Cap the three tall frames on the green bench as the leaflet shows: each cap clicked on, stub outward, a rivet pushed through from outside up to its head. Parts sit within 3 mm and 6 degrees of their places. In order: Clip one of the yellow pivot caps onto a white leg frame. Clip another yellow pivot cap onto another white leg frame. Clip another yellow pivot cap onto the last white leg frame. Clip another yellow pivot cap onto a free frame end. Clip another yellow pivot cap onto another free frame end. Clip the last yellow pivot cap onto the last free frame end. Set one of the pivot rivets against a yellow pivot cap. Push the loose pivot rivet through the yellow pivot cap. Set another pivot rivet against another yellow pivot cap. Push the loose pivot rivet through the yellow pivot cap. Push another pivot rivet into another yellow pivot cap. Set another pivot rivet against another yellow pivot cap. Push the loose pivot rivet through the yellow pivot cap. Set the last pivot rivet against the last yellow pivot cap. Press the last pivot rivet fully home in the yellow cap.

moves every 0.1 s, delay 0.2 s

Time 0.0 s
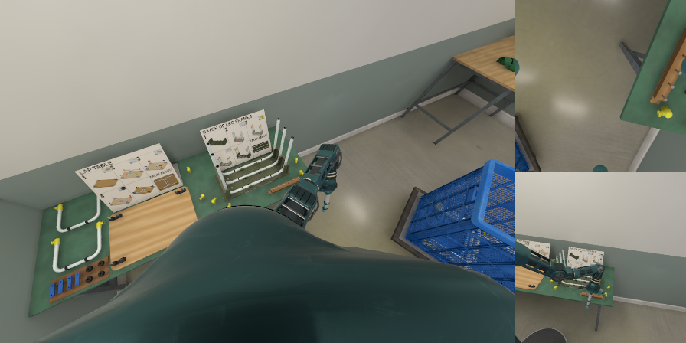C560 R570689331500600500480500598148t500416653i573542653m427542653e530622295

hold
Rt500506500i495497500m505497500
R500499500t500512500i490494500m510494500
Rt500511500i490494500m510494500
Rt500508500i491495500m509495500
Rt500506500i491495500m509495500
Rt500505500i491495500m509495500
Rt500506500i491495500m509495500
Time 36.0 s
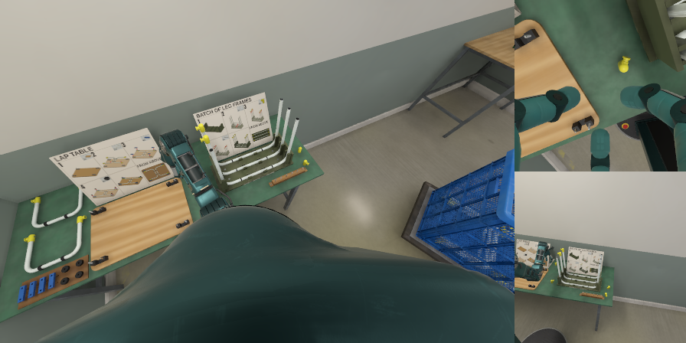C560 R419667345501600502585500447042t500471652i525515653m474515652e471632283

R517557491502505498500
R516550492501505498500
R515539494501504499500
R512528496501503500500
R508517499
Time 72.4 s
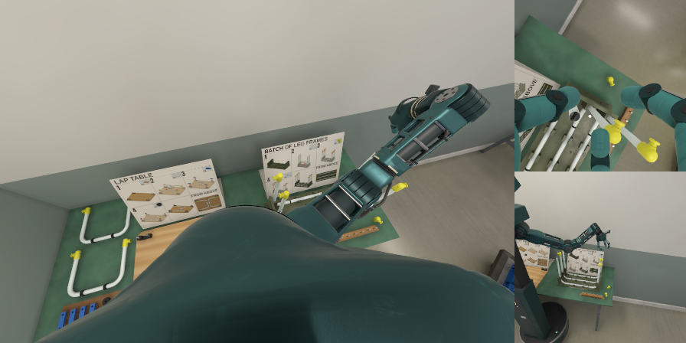C560 R621609352546588515535498407042t500471652i525515652m474515653e558596294

hold
R500500501500499499500
hold
hold
B499500502
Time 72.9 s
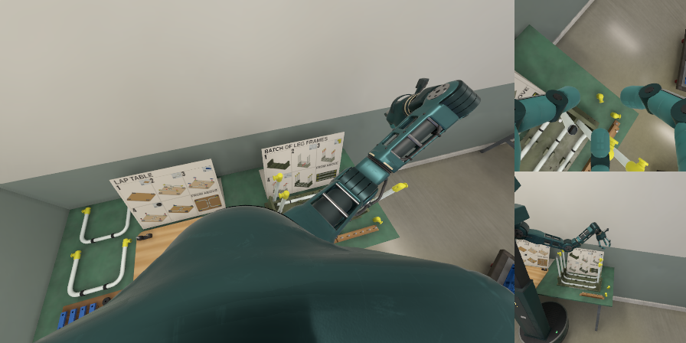C560 R621608355551584518543493410042t500471652i525515652m474515653e557596295

B497500506
B494500513
B490500520
B486500527
R499499499 B483499534
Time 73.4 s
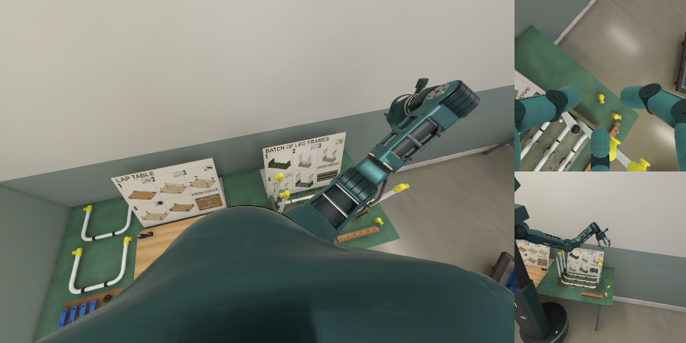C560 R621608355551584518543493410042t500471652i525515652m474515653e556596294

B480499541
B477499547
R499500500 B474499552
B471498558
R500500500 B468498563
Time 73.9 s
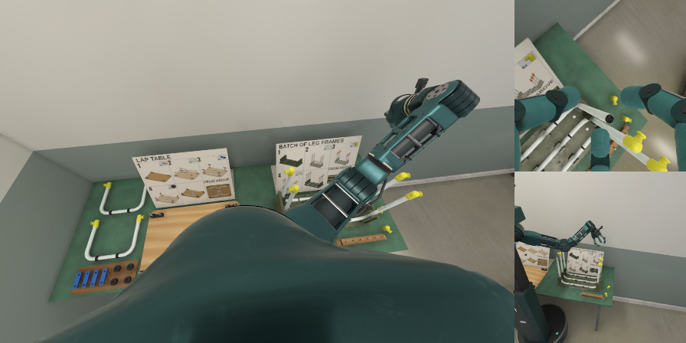C560 R621608355551584518543493410042t500471652i525515652m474515653e556596294

B466498567
B464498571
R500499500 B462497576
B460497579
R499500500 B459497581
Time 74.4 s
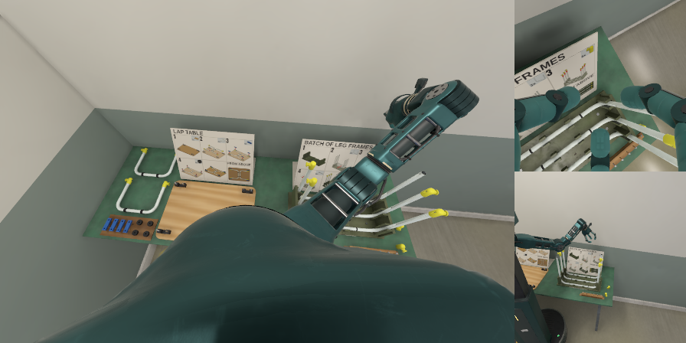C560 R621608355551584518543493410042t500471652i525515652m474515653e555596295

B458497583
B457496585
B456496587
B456496586
B457496585
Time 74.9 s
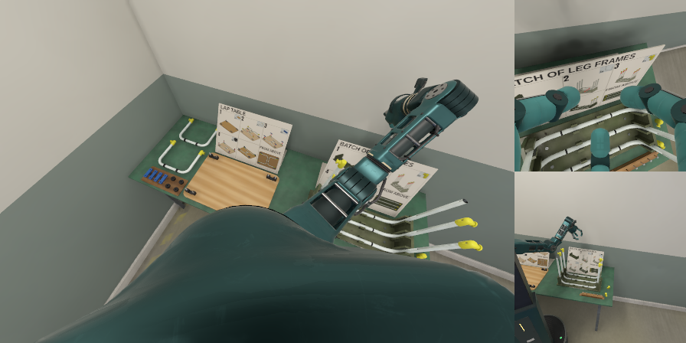C560 R621608355551584518543493410042t500471652i525515652m474515653e555596294

B457496586
B457496585
B458496583
B459496580
B461497577
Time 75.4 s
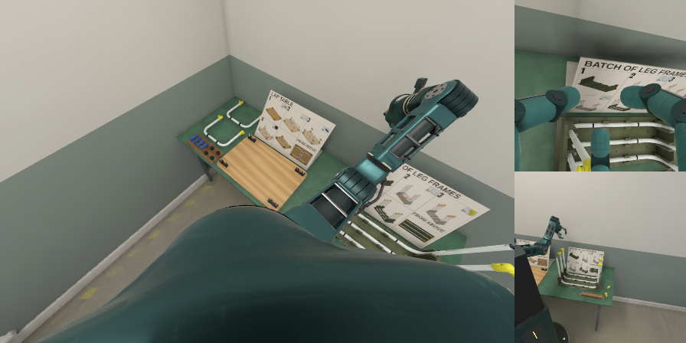C560 R621608355551584518543493410042t500471652i525515652m474515653e557596295

B462497573
B464497571
B466497568
B469497563
R501500500 B471498556
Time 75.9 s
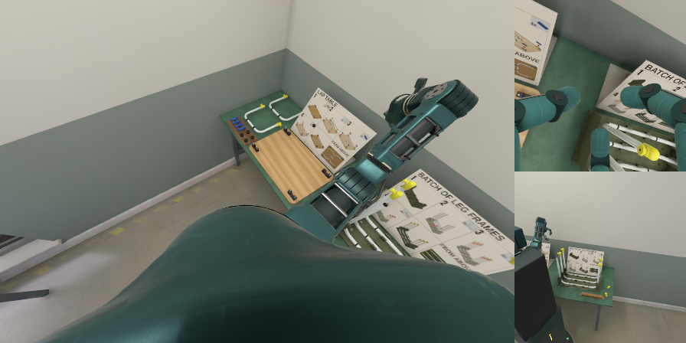C560 R621608355551584518543493410042t500471652i525515652m474515653e555596295

B474498549
B477498545
B480498540
B483499533
R500500500 B486499525
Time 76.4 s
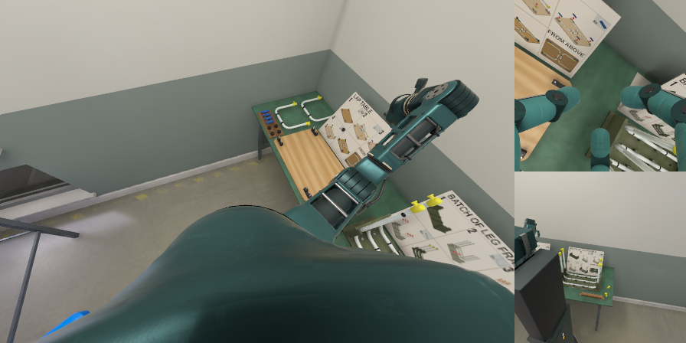C560 R621608355551584518543493410042t500471652i525515652m474515653e556596295

B490499519
B494499514
R501501500 B497499508
B497499504
B492499503
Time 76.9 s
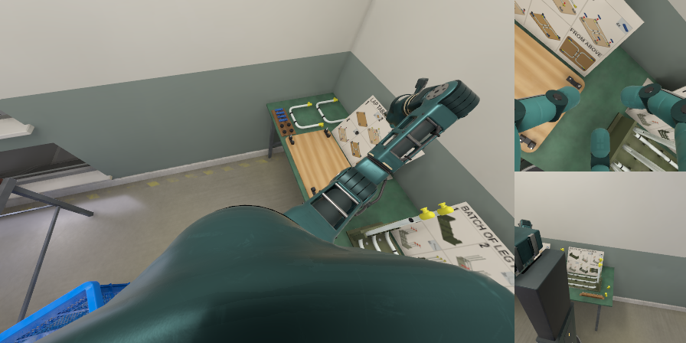C560 R621608355551584518543493410042t500471652i525515652m474515653e557596295

B485499502
B477499499
B469499495
B461500492
B455500491
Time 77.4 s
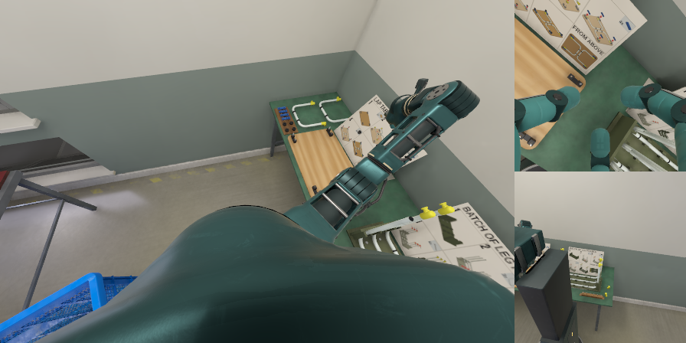C560 R621608354551584518543493410042t500471652i525515652m474515653e557596292

B449500491
R500499499 B444501492
B439501492
B435501494
B432501495
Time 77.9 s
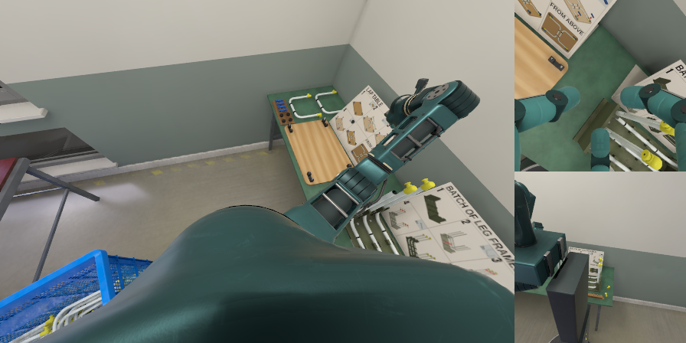C560 R621608354551584518543493410042t500471652i525515652m474515653e558596291

B429502495
B426502496
B426502499
B425501501
B426501501
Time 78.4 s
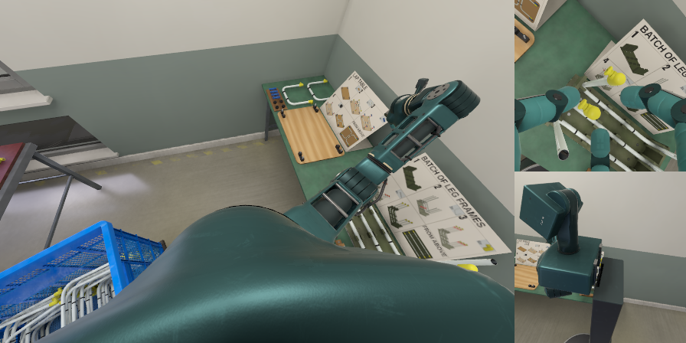C560 R621608355551584518543493410042t500471652i525515652m474515653e558596291

B427501501
B429501501
B432501502
B436501503
B440501503
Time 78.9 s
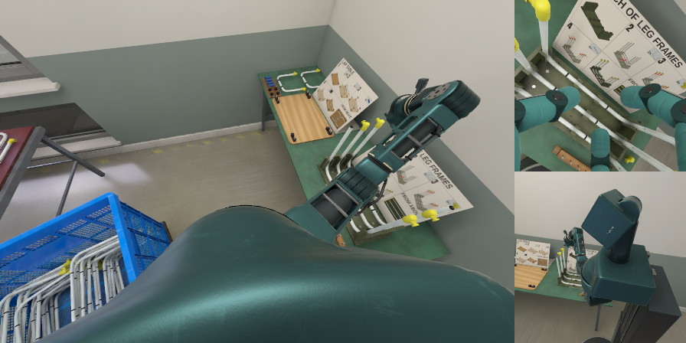C560 R621608355551584518543493410042t500471652i525515652m474515653e558596292

B445501503
B451501503
B457501503
B463501503
B470501502
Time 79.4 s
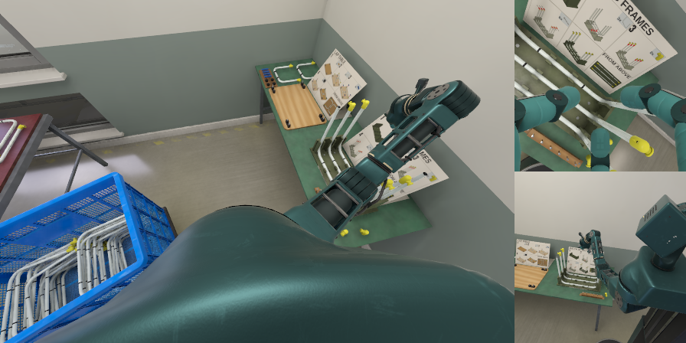C560 R621608355551584518543494410042t500471652i525515652m474515653e557596293

B478501502
B486501502
B493501501
hold
hold
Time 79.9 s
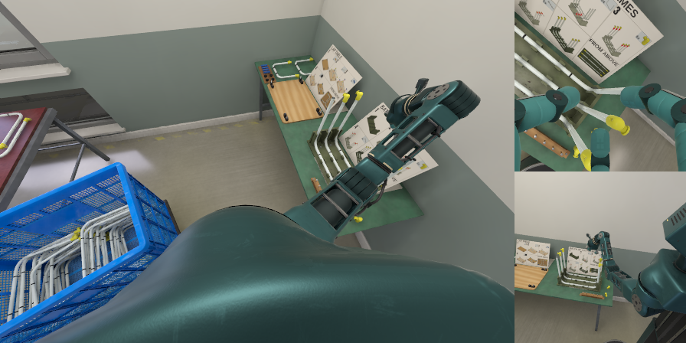C560 R621608355551584519543494410042t500471652i525515652m474515653e557596295

hold
hold
hold
hold
hold
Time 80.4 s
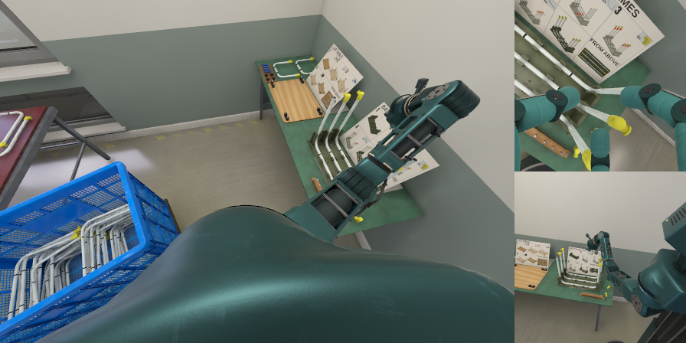C560 R621608355551584518543493410042t500471652i525515652m474515653e557596295

hold
B500500500
B502500496
B505500488
B509500476
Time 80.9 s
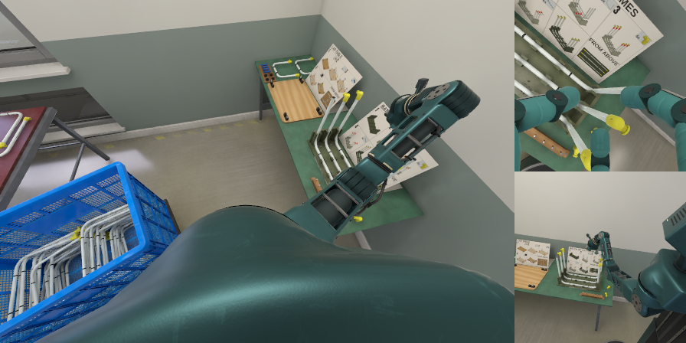C560 R621608355551584518543493410042t500471652i525515652m474515653e557596295

R501501501 B514500464
R501501500 B518499453
B522499443
R501500500 B525498434
R501500500 B528498426
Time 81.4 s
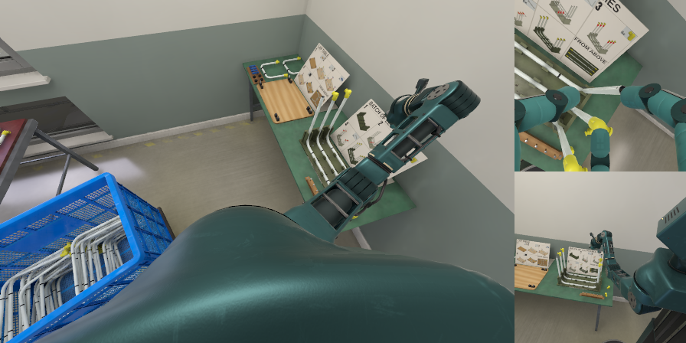C560 R621608355551584518543493410042t500471652i525515652m474515653e557596295

B530497420
R501500500 B532497416
B533497413
B534496412
B535496412
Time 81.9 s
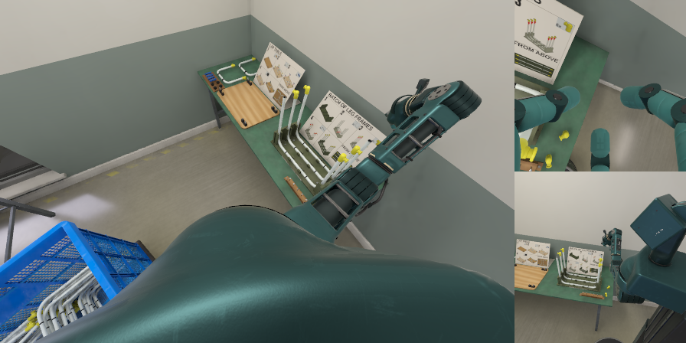C560 R622608354551584518543493410042t500471652i525515652m474515653e559596294

B534496415
R500500500 B533497420
B531497425
B529497430
B526497437
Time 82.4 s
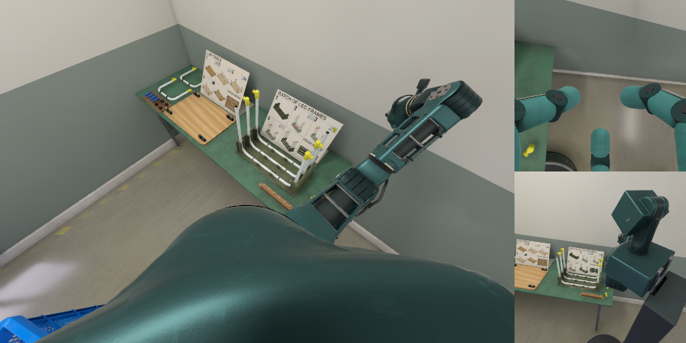C560 R622608354551584518543493410042t500471652i525515652m474515653e557596294

B523498446
R499500500 B519498456
B515498465
B511498474
R499499500 B506499485
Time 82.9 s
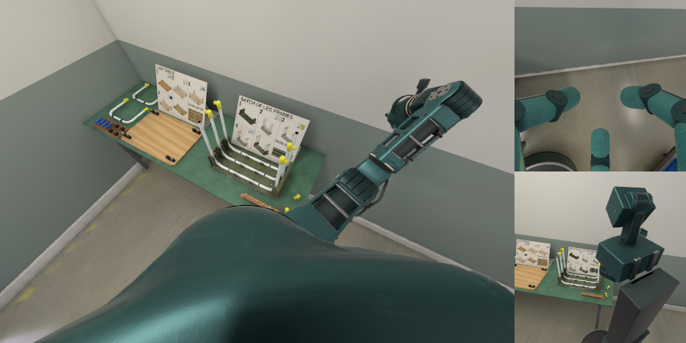C560 R622608354551584518543493410042t500471652i525515652m474515653e558596294

R498499500
hold
hold
R500500500
hold
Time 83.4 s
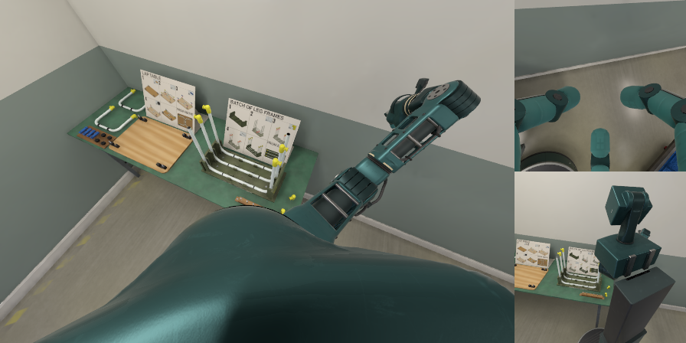C560 R621608355551584518543493410042t500471652i525515652m474515653e557596295

hold
hold
hold
R496506499498495498500 B500500500
R492513499496490496500
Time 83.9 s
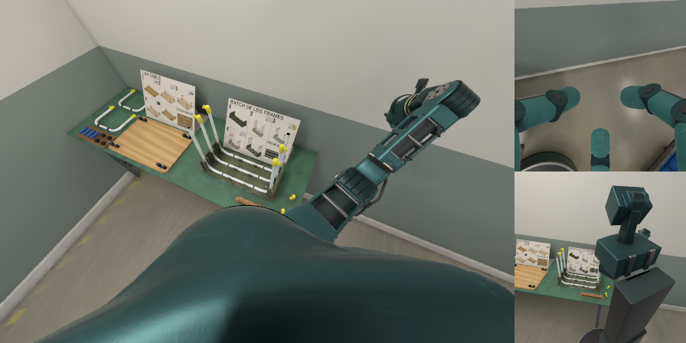C560 R621608355551584518543493410042t500471652i525515652m474515653e557596295

R487521498494486493500
R485525497493482491500
R482530496491479490500
R480532495490476489500
R479534495490475489500
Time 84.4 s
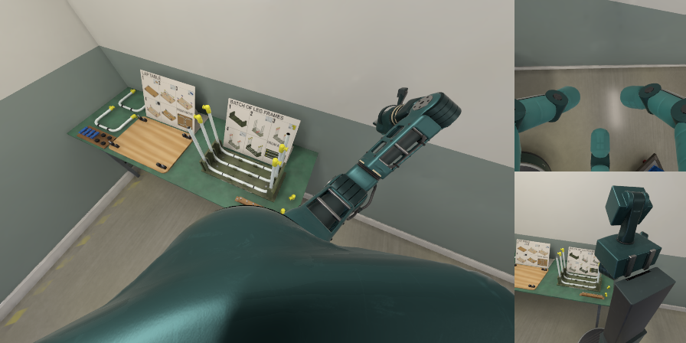C560 R616617354555580523561480424042t500471652i525515652m474515653e551606292

R479534495490475489500
R479533495491476489500
R478533494491475489500
R478534493491475489500
R478533493491475489500
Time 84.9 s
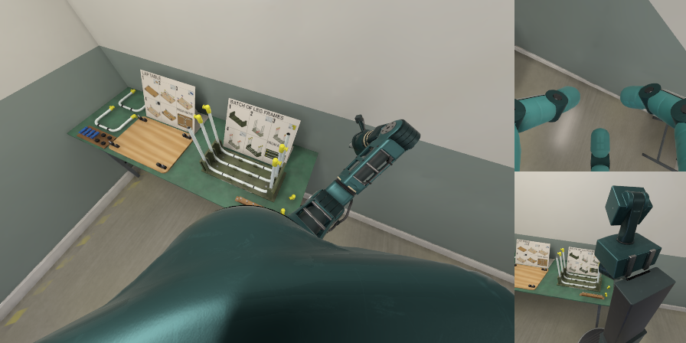C560 R606633352559573534579457457042t500471652i525515652m474515653e544617288

R478533492491475490500
R477532492491475490500
R476531492492474490500
R476530492492474490500
R476530490491474490500
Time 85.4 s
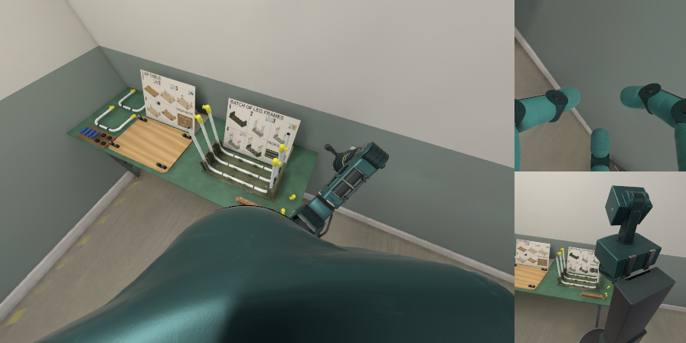C560 R594650348553569549578437503042t500471652i525515652m474515653e533628280

R476528490491474491500
R476527489491474492500
R476526489490474492500
R475526489489474492500
R475524489489474493500
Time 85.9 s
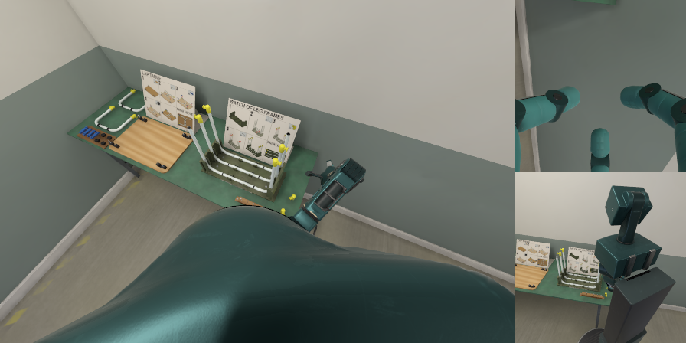C560 R581666343538569561554430546042t500471652i525515652m474515653e524635273

R475523488489474494500
R476522487489474494500
R476521487489474495500
R475521487488473495500
R475520487488473495500
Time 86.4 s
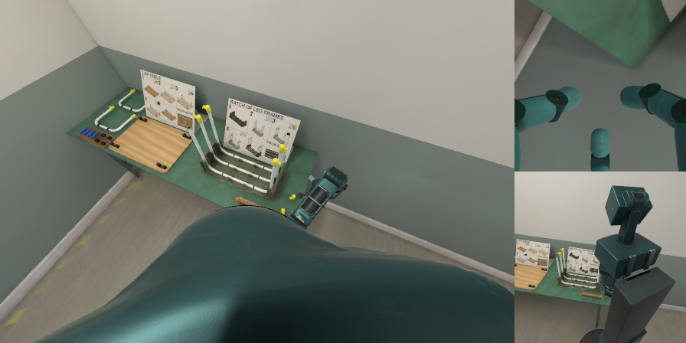C560 R567680336516579560511438578042t500471652i525515652m474515653e515640268

R475520486488474496500
R476518486488474496500
R475518486488474496500
R475517486488473496500
R476517486488474497500
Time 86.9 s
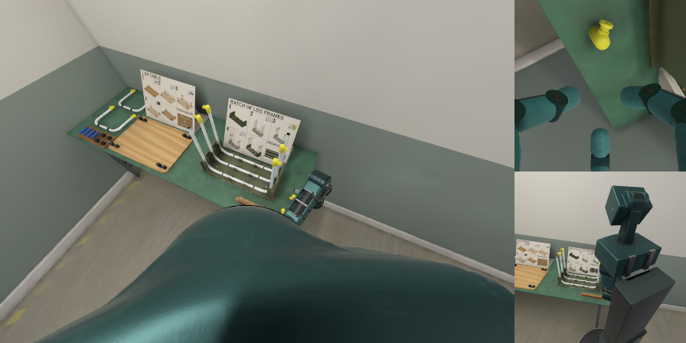C560 R554689329499588547471455585042t500471652i525515652m474515653e510641265

R476516486488474497500
R476516485488474497500
R478514486489476497500
R481512488490479497500
R485509491492483498500
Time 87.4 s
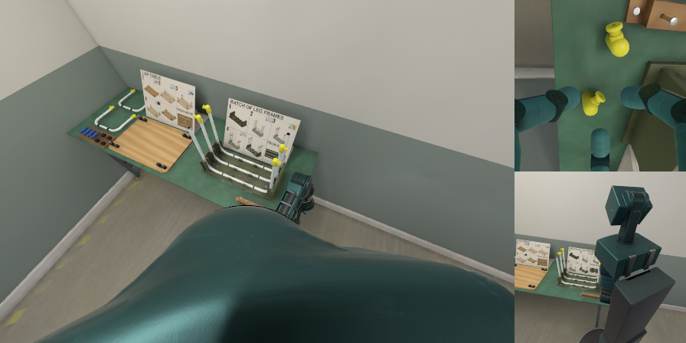C560 R540699320487597520428477565042t500471652i525515652m474515653e504643261

R489507494495487499500
R493505496497493499500
R496502498498497499500
R499500499499499500500
R500500500
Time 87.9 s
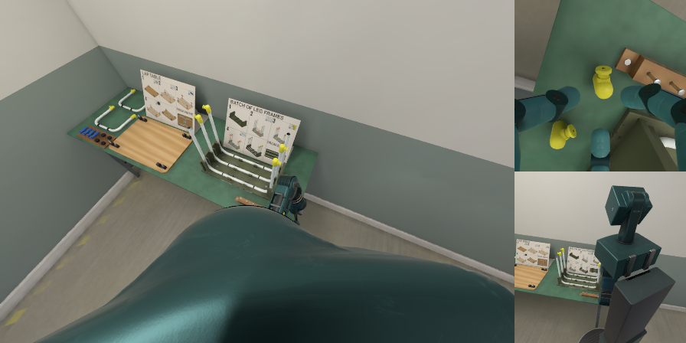C560 R534703316488599506413486548042t500471652i525515652m474515653e501643259

hold
hold
R498506502500502500500t500502500i498499500m503498500
R496513503500503500500i497498499m503498499
R495519503t500509497i488493495m512493495
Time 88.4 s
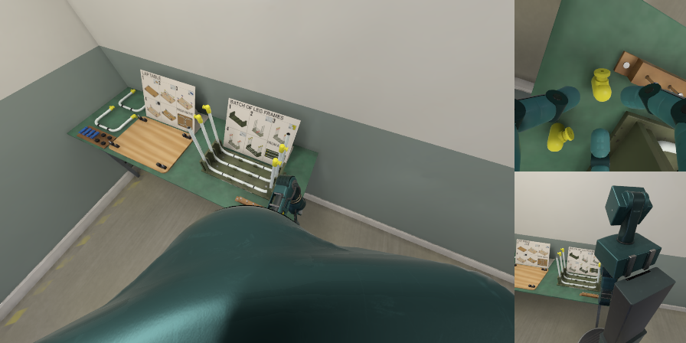C560 R534704316487599506414486549041t500471652i525515652m475515653e501643260

R496521502501501500500t500503500i498499500m502499500
R498521501t500505499i493496498m507496498
R499519500t500498502i504502503m496502503
R500514500
R500509500500500500500i504502502m496502502
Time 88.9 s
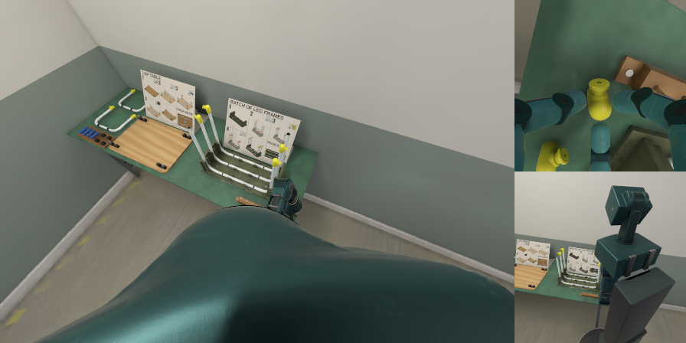C560 R532715317487599506415486550026t500477651i518510651m482510651e502643261

Rm498501500
hold
hold
Rt500505500i495497500m504497500
hold
Rt500506500i495497500
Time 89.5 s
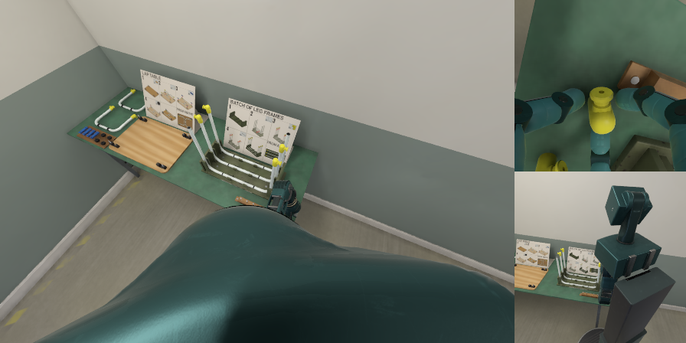C560 R532717317487599506415486550033t500475653i521512653m478513652e502643261

Rt500506500i495497500m505497500
Rt500505500i495497500
Ri497498500m505497500
Rt500505497i493496496m506497497
Rt500513493i483490489m516491490
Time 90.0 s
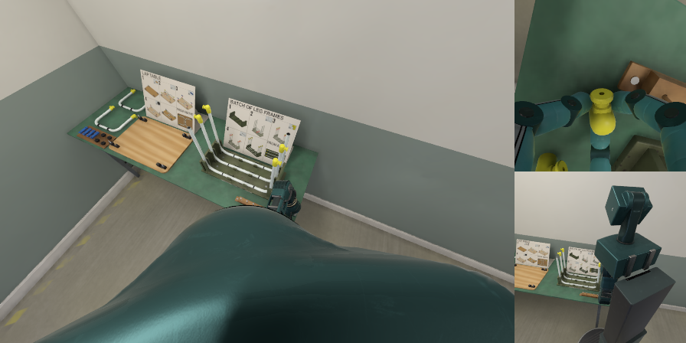C560 R532717317487599506415486550019t500483653i515509654m484509653e502643261

Rt500520488i475485482m524486483
Rt500522488i474485481m526485482
Rt500521488i474485482m525486483
hold
R500498500
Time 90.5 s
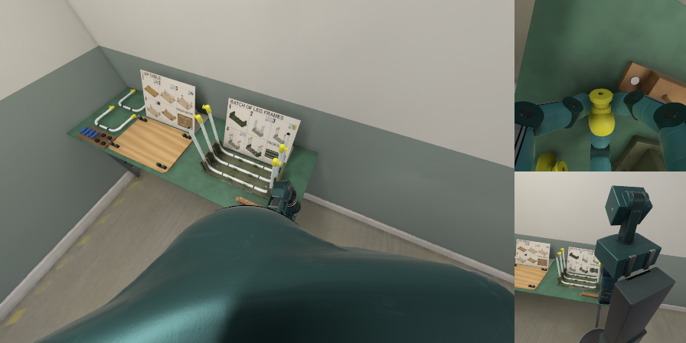C560 R532717317487599506415486550015t500485652i514508652m486508652e502643261

R501493500
R501487500
R501481499
R505475499503499500500
R511471499508496500500
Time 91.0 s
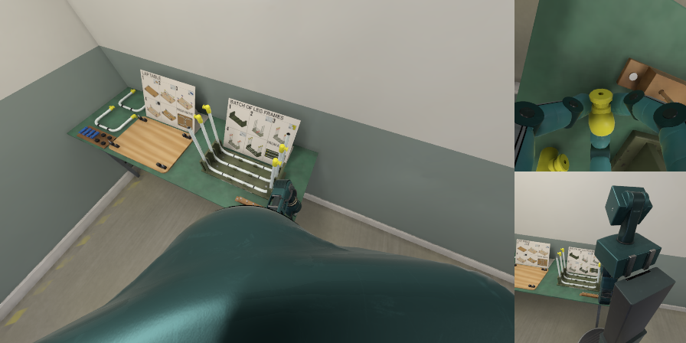C560 R532713317487599506415486550015t500485652i514508652m486508652e501643260

R517466502512491497500
R522460508514487492500
R522454515511486487500
R519449520505486484500
R514445525501487483500
